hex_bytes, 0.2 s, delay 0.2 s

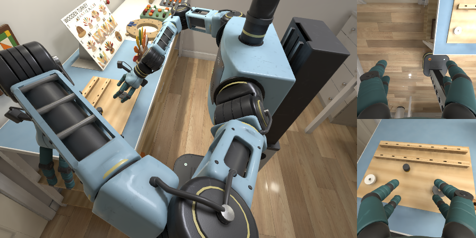R -207 587 649, -64 77 -6, -3 6 100, 68, tips 19 -42 131, 19 42 131, -19 42 132, -19 -42 131. L -196 395 222, 0 100 0, 15 0 99, 112, tips 19 66 131, 19 -66 131, -19 -66 131, -19 66 131. Base. Camera 1468, 6 75 65, 100 -8 0

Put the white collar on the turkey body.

8825E88E280A8067B16538008008008008008008008008008008008008007FC801800800800000800800800800800800800800800800800800800800800
